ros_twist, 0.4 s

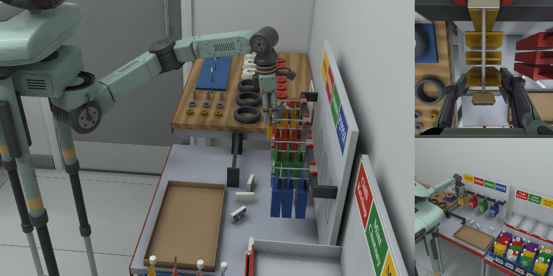R 812 159 222, 16 0 -99, 1 -100 0, 63. Base. Camera 767 -1146 918, -11 85 -52, 99 12 0

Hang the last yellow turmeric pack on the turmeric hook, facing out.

twist: {linear: {x: 0.009, y: -0.001, z: -0.010}, angular: {x: 0.00, y: 0.00, z: 0.00}}
gripper: {position: 0.059}
cmd_vel: {linear: {x: 0.000, y: 0.000}, angular: {z: 0.000}}
